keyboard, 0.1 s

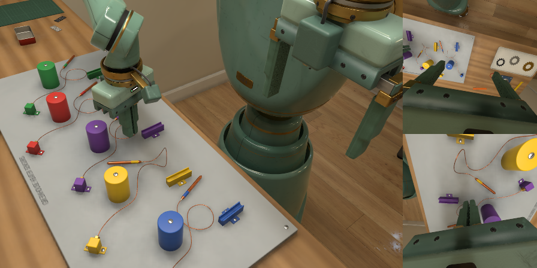R -114 474 509, 1 100 -1, -57 0 -82, 3. L 135 240 295, 0 100 0, 61 0 -80, 110. Camera 521, 4 69 73, 100 -6 0

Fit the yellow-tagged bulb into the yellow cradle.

R> a2 s4 q4 z15
